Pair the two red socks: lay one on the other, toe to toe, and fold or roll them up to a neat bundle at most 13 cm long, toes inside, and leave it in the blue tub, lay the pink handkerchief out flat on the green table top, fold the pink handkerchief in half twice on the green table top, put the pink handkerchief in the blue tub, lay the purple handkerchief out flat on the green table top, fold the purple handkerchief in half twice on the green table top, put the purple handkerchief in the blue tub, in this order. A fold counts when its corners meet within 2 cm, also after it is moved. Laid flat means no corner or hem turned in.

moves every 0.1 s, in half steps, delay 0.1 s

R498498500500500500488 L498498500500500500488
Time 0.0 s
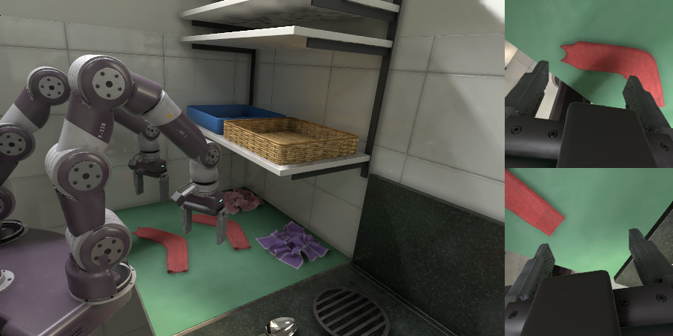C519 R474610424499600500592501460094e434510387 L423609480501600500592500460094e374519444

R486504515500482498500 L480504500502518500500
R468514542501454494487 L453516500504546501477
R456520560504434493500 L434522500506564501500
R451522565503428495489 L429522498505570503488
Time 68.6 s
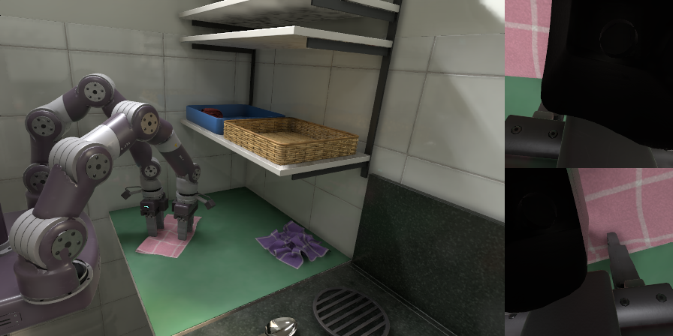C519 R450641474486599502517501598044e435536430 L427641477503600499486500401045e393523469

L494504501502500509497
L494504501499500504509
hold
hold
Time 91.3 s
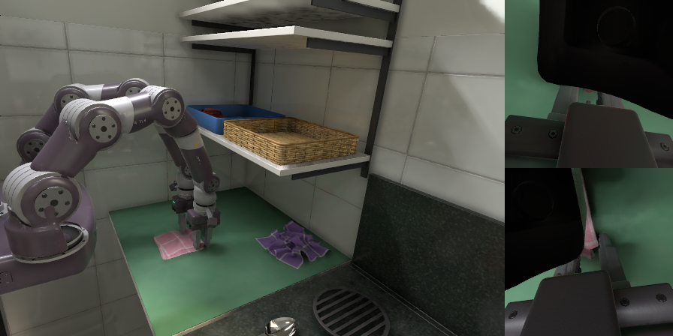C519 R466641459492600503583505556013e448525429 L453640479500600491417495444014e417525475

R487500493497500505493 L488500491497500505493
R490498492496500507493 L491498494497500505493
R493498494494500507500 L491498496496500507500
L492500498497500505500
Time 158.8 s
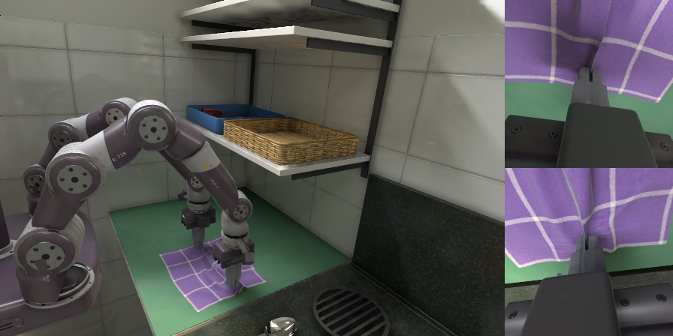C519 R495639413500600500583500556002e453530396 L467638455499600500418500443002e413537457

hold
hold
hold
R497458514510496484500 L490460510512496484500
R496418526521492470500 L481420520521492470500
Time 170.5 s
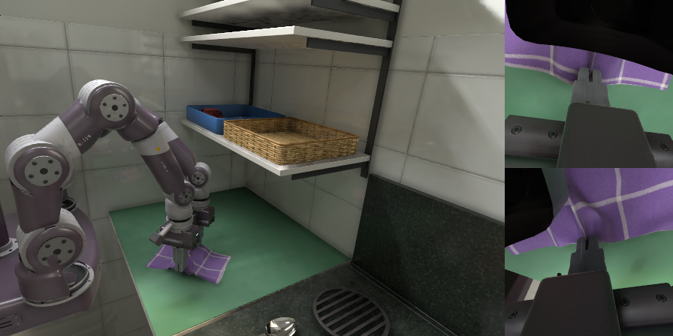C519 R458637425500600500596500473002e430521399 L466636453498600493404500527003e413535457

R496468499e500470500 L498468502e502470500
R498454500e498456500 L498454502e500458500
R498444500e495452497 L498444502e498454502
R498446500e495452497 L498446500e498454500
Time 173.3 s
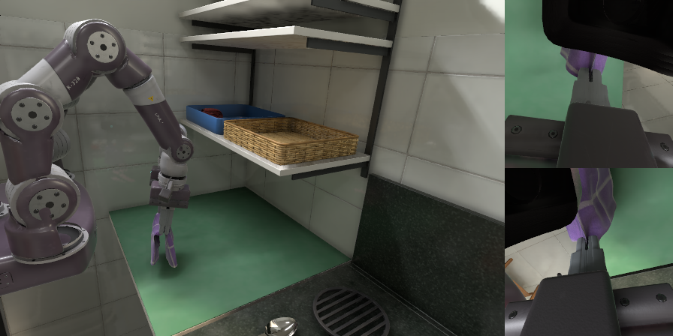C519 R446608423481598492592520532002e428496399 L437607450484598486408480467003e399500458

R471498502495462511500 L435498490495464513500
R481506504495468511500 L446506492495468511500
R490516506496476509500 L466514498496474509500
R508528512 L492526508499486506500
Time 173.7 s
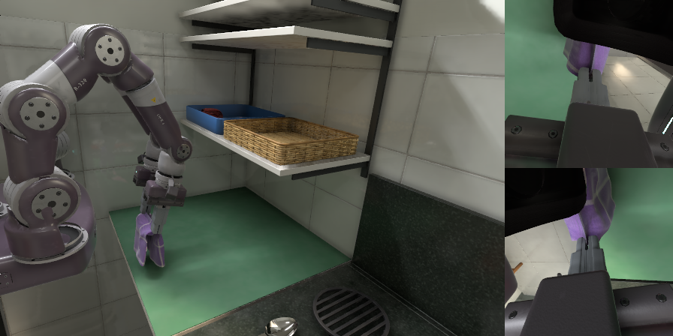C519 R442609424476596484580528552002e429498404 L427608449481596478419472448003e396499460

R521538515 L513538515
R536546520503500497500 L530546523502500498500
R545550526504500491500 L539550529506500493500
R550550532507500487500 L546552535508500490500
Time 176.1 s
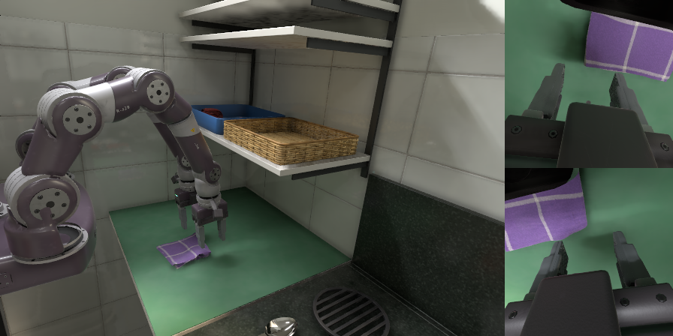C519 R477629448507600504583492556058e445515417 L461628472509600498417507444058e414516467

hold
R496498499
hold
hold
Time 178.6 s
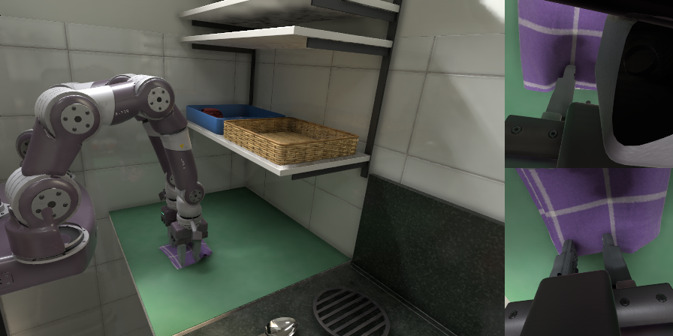C519 R462639438497600504583501556033e444517416 L451638459502600496417500444034e415519461

R556460533504500493519 L535462545502500492513
R571466540504500493500 L547466556502500492500
R569470540504500493500 L546470553504500493500
R544478524504500493500 L527482535503500495500
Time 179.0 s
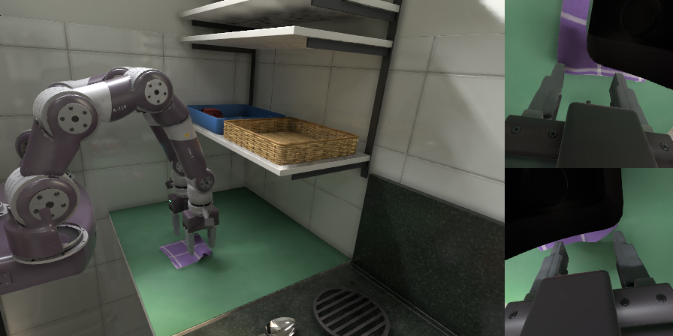C519 R473631446501600507583495556058e446515416 L459630469508600497417505444058e414516466

L508492512
R498496500
hold
L498498500
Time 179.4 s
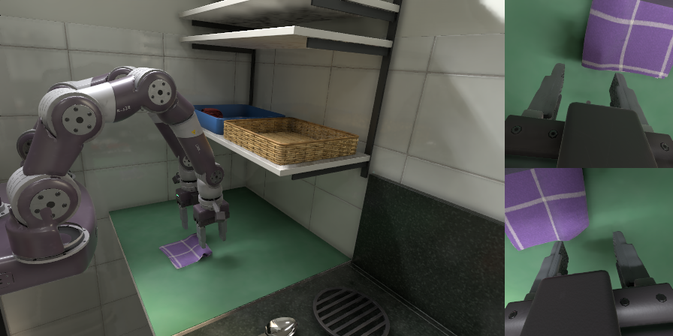C519 R477629448504600508583492556058e446515416 L461628472509600498417506444058e414516467

hold
R500500500
L498500500
hold
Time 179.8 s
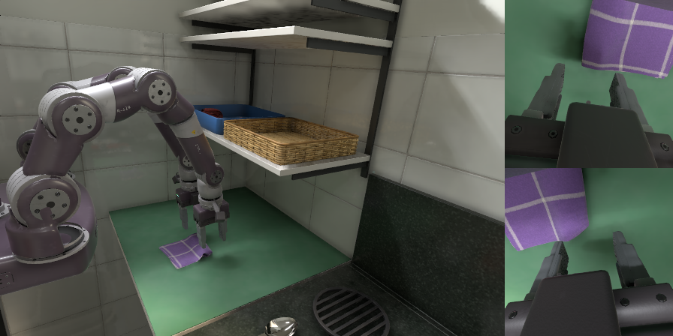C519 R477630448504600508583492556058e447515416 L461628472509600498417506444058e414516467

hold
hold
R489530512495500511496 L501528496494500509496
R481556522491500521492 L504556493488500516491
R489556522 L509558498491500512500
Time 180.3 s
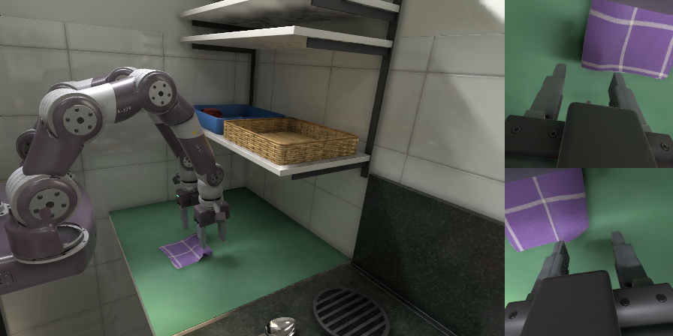C519 R476634449498600506583498556050e450521420 L461632471505600495417501444049e418522468

R499536512499500506491 L511538505497500505492
R503518505 L511516507
R505508503500500500500 L510506508
R500504500 L503504503
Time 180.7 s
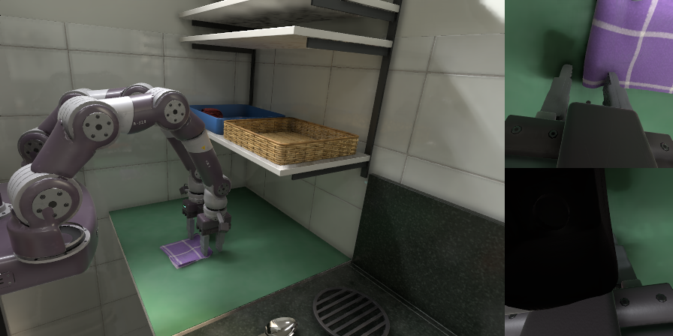C519 R476641452493600504583503556041e452526422 L464640472500600493417496444041e422528470

R493500496500500500487 L493502496498500500487
R487498493 L488498491498500502500
R486498491498498502486 L486498491498500502486
R484498490497498505500 L484498490497500503500
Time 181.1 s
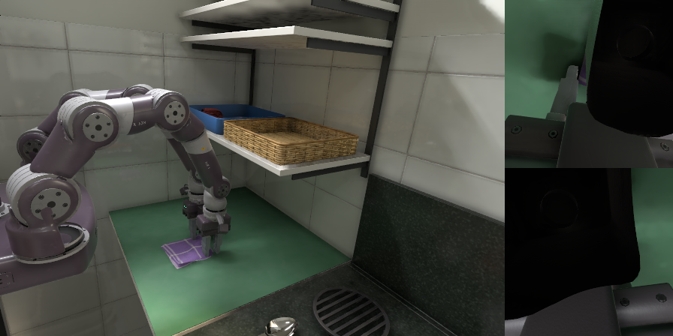C519 R475641451493600503583504556015e452526422 L463640471500600492417495444016e421528469

R484500490496500507493 L484500490496502507493
R491500494496500507493 L489500493496502507493
R495498497495500505495 L495498497497500505495
R497496497497500503500 L498496500497500503500
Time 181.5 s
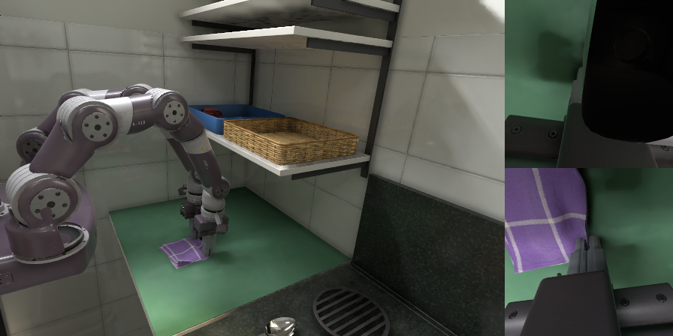C519 R473641450488599501582509556003e452526423 L461640470496599489417490445002e422528469

R498492500 L498492500
R500476500 L498476500
R498460500 L498460500
R498468498 L498468500
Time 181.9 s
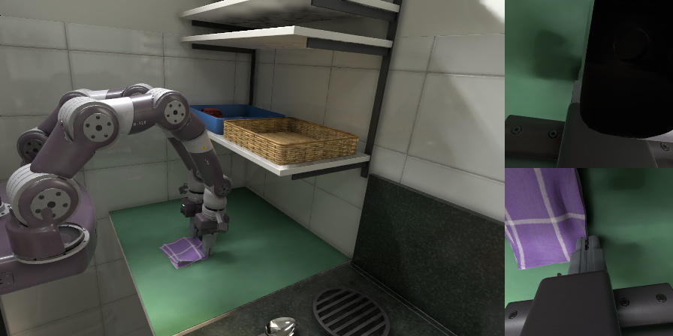C519 R473638450487599500582510556003e451523421 L461637470495599488417489445002e420525469

R498486500
R498498500
hold
hold
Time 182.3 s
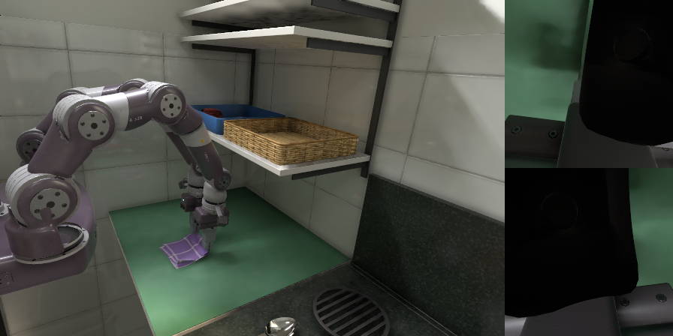C519 R473635450487599500582511556003e451522421 L461634470495599488417489445002e420525469

R493484496504504491500 L493484496504504493500
R487470493510510484500 L485470493509508486500
R482462490512512482500 L482462490513510480500
R482464490510510484500 L484464488512510482500
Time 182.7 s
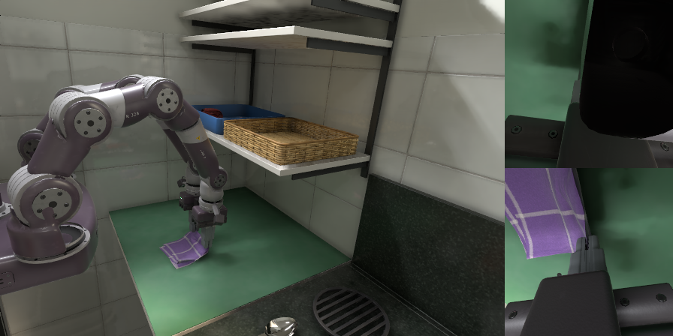C519 R471632449495600505585502552003e446516417 L460630469501600492415497448002e415517466

R491478494507506489500 L491478494507506489500
hold
hold
R500498502
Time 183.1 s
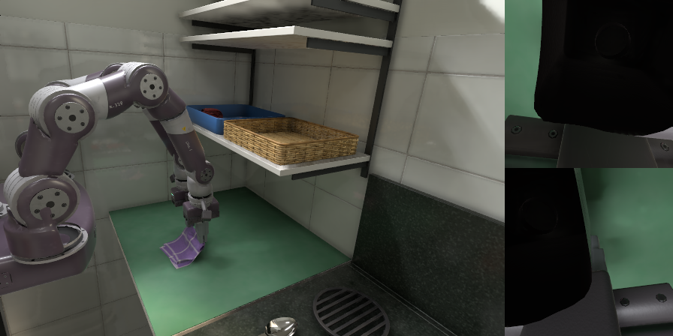C519 R470628448501600509587494549003e443513415 L458627468508600496413505451002e412514465

hold
R496500499 L496500499
R505516503498496502500 L505516503500494502500
R512534509497490505500 L512534509497490505500
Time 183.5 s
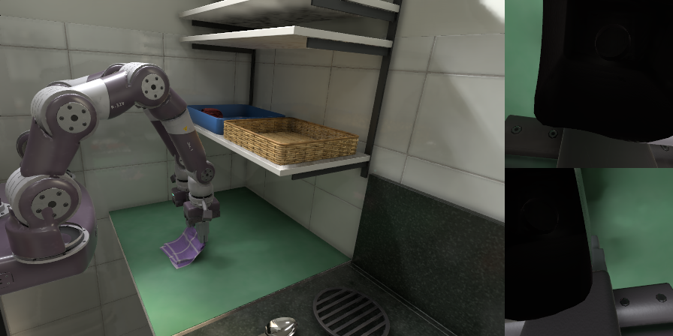C519 R470629448501600509587495549003e444514416 L458627468508600496413505451002e414516465

R516542510497488505500 L516542512497488505500
R514540509497490503500 L514540509497490503500
R507534504 L507536506
R500528500 L500530502500498500510
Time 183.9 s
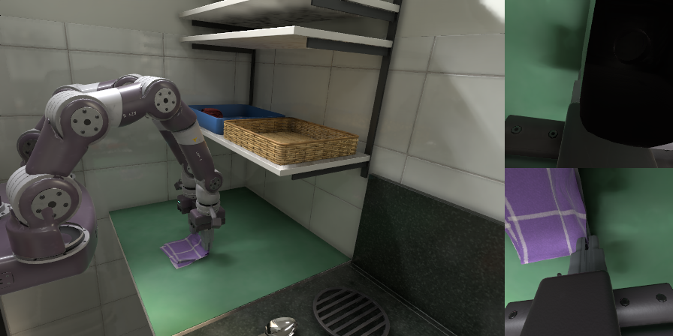C519 R473637450497600506583500556003e449522420 L462636470504600494417500444002e419524468

R498516500 L498518500500500502500
R498504500500500500500 L498506500497500503517
L500500500
hold
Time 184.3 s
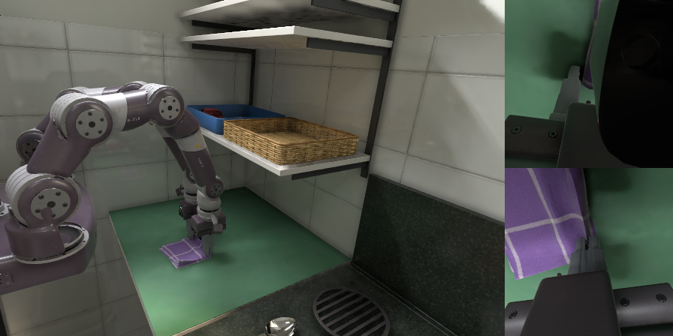C519 R473640450497600506583499556003e450523421 L462640470502600493417498444025e420526468

hold
L498496500500500500508
L498488500
L498478500500500500524
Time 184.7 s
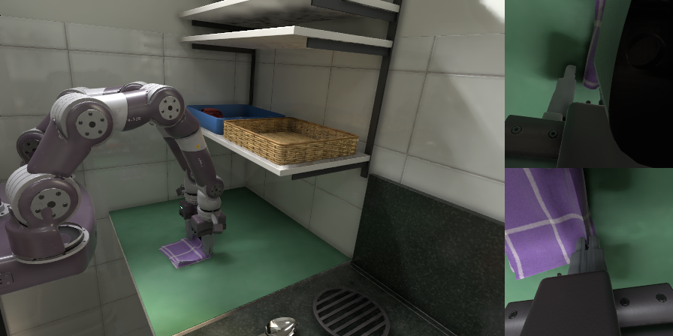C519 R473640450497600506583500556003e450523421 L462639470502600493417498444033e420526468

L495468497502500498500
L493466496503500497500
L497476497
hold
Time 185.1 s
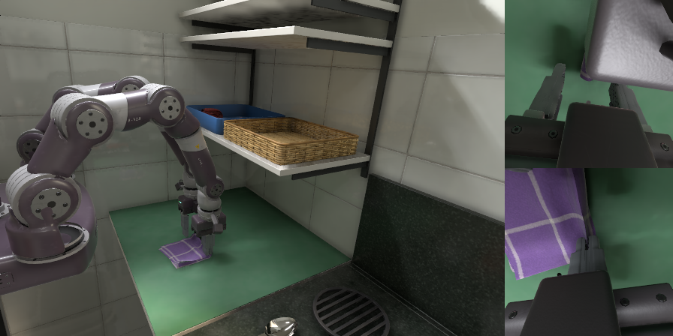C519 R473640450497600506583500556003e450523421 L461633470504600494417500444057e417521467

hold
L498500500
L493500494500500500480
L469500475502494502500
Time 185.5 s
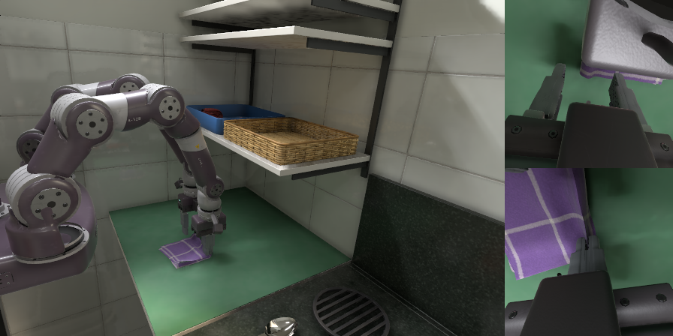C519 R473640450497600506583500556003e450523421 L461633470503600494417500444054e417521467

L445500451503486507478
L432500438502484509500
L430502437502484509483
L433504440502486509500
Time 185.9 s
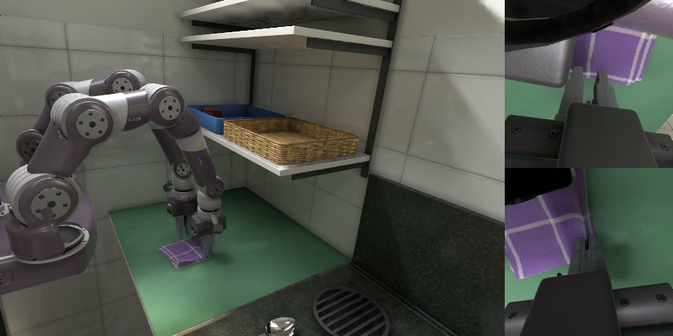C519 R473640450497600506583500556003e450523421 L450634460500600496423497436002e414517460

L440510448502486509500
L459520464
L480528479
L492524490
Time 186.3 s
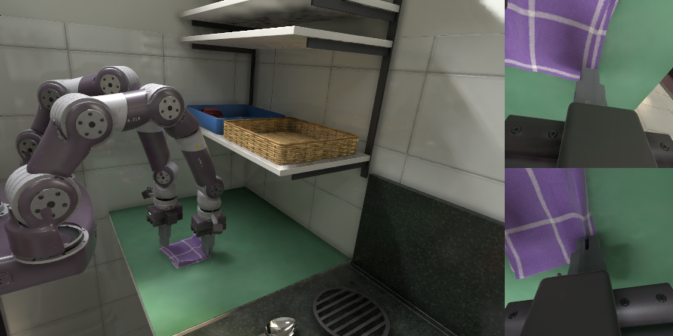C519 R473640450497600506583499556003e450524421 L440637450496600497428495431000e414518454

L497514497500500500500
L496508499
L498508502
L499506506
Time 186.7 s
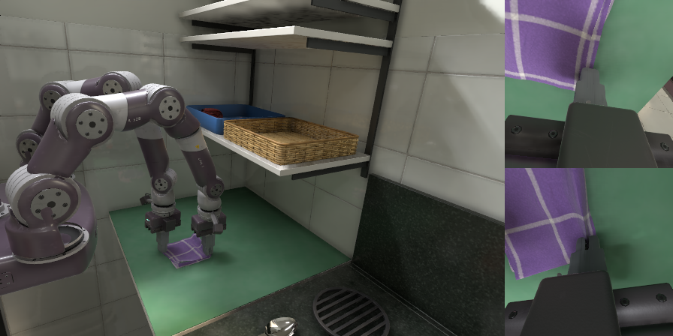C519 R473640450497600506583500556003e450523421 L440641450495600497428495431000e415520454

L499504512
L500504516
L500502518500500500510
L501486515
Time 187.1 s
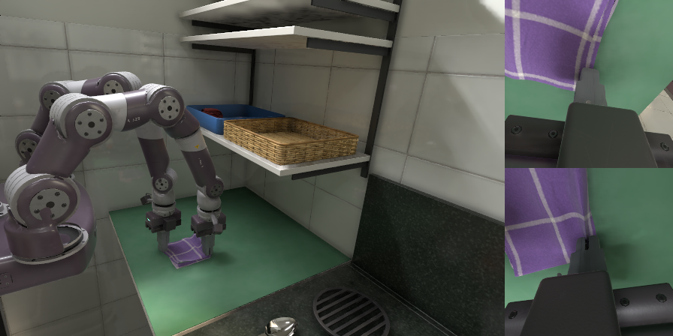C519 R473640450497600506583500556003e450524421 L440640452496600497428495431000e415520456

L505470513500500500515
L523468524500506498500
L543478536499512494516
L559486546498514491500
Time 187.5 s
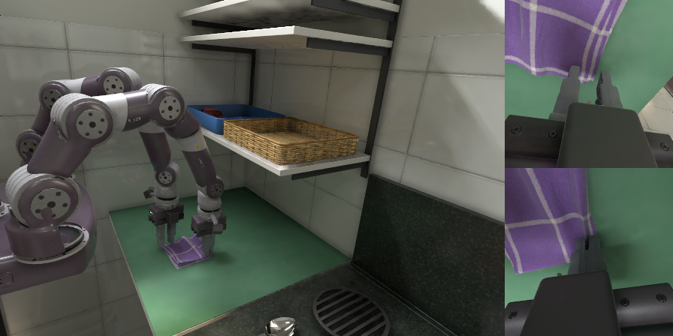C519 R473640450497600506583499556003e450524421 L444636456497600497426495433038e414517459

L564490551498516491516
L566490552498516491500
L561492548498514491500
L538494531499510494500
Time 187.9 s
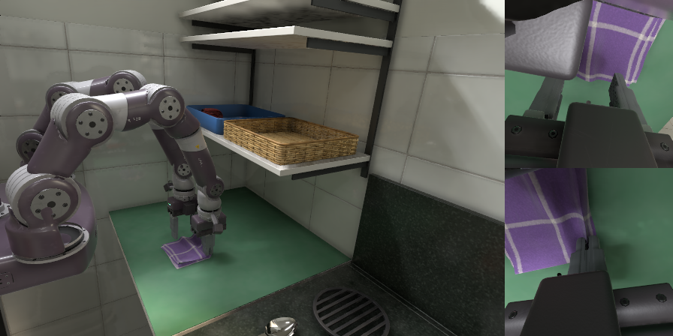C519 R473640450497600506583500556003e450523421 L457634467502600495419498442056e417520466

hold
hold
hold
hold
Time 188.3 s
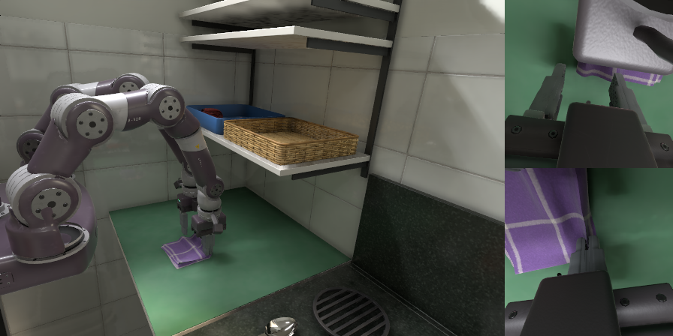C519 R473640450497600506583500556003e450523421 L461633470504600494417500444056e417521467

L505516503497500503491
L511530505494500507500
L509534504
L502526500
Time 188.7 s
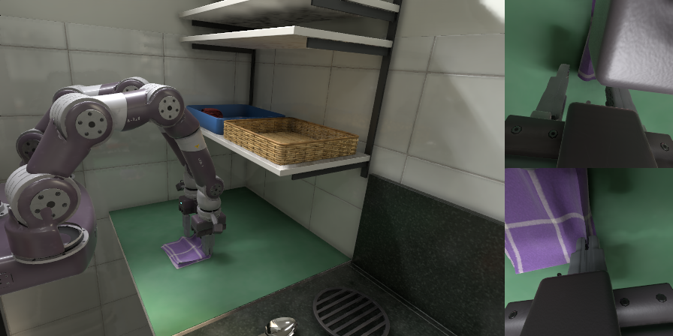C519 R473640450497600506583500556003e450523421 L463637471501600492417496444047e420526469

L493514496
L487504493500500498488
L487498493500500500500
L488498491500500502488
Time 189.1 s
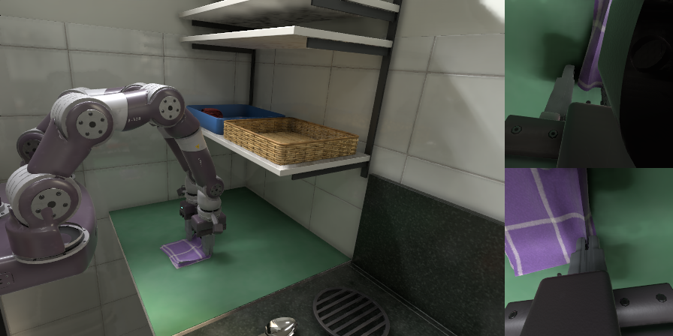C519 R473640450497600506583500556003e450523421 L461640470501600492417496444035e420527468

L488498491
L488498491497500503490
L485498493497500505500
L485498493496500507493
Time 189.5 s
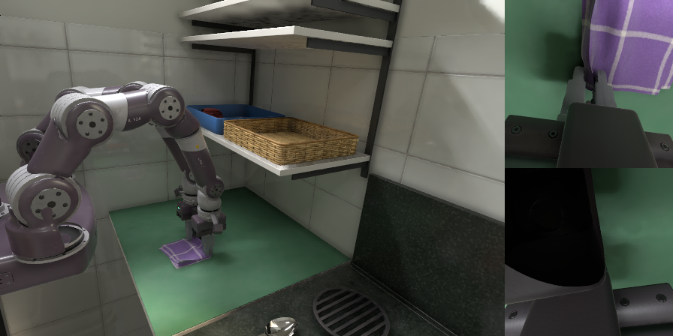C519 R473640450497600506583500556003e450523421 L459640468499600491417494444014e420526468

L491498494496500507493
L493502496497502505500
hold
L496500501
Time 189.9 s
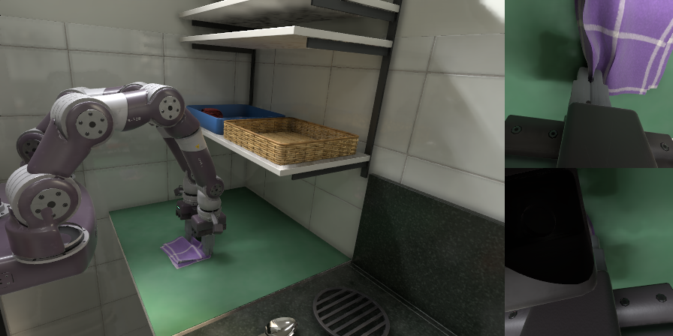C519 R473640450497600506583500556003e450523421 L458640467495599489417489445005e421527468

L496498501
R498494500 L496492501
R498474500 L498472502
R498456500 L498454500
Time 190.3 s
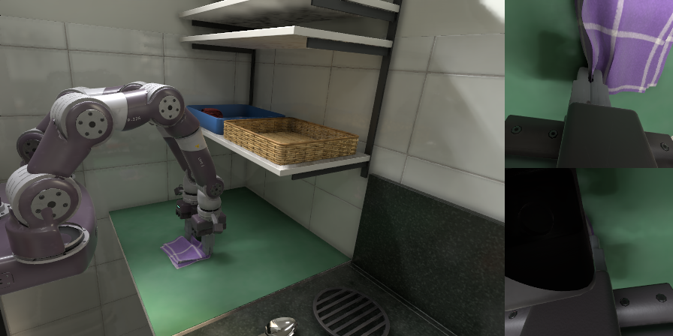C519 R473638450497600506583499556003e449522420 L458638468495599488417489445004e420525468

R498464500 L498464500
R498484498 L498486500
hold
hold
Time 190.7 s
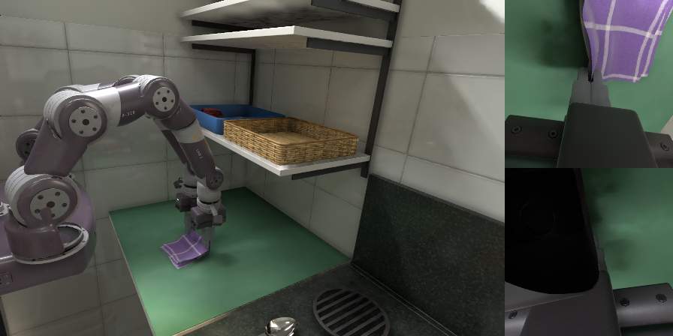C519 R473634450497600506583500556003e448519419 L458633467495599489417489445004e418522468

L498498500
R496492501500500498500 L496490501
R483456513506500493500 L485458511506500491500
R470418524509500486500 L472422523510500482500
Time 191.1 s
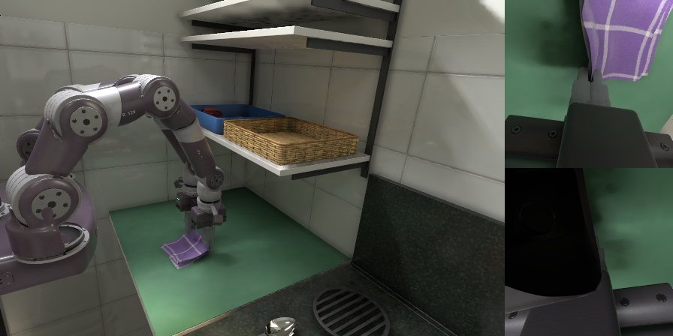C519 R472631451499600507583497556003e445516418 L457630469497599490417492445004e416519468

R461398528512500482500 L465402529513500478500
R459396528512500482500 L464398531515500479500
R463398529512500482500 L467400529515498479500
R465398529510500482500 L469400530515498479500
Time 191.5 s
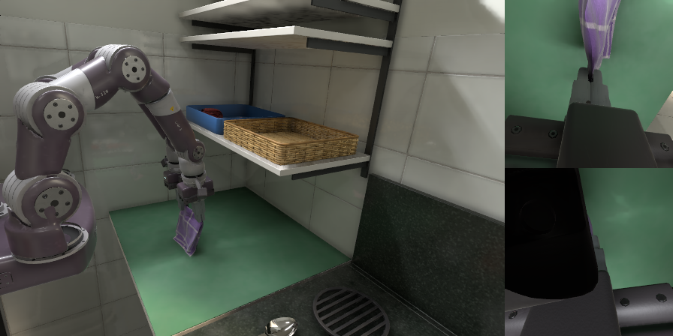C519 R465609457512598516582481555003e430501410 L450609475514599500417511445004e397501466

R463398529512500482500 L471400530515500481500
R462396531512500482500 L469398530516500481500
R461396528512500482500 L467398529517500479500
R463396529512500482500e470484471 L469398530515500479500e400456482
